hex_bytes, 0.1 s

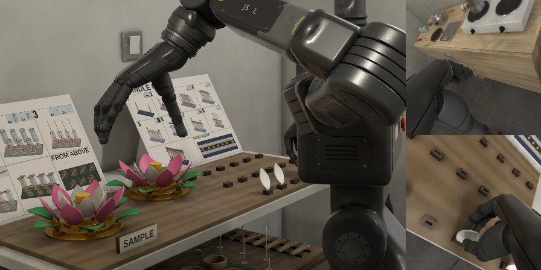R 273 443 1868, 21 96 -17, -74 27 61, 15, tips 15 32 125, 24 62 126, 6 62 126, -10 40 66, -22 40 59. L -95 187 1003, 0 100 0, 99 0 17, 96, tips 15 12 123, 21 -106 124, 4 -106 125, -13 -107 122, -28 -104 102. Base. Camera 504, 0 19 98, 100 3 0

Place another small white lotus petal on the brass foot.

803800806800800800F4D8008208008007D48008007DA800800800800800800800800800800800800800000800800800800800800800800800800800800800800800800800800
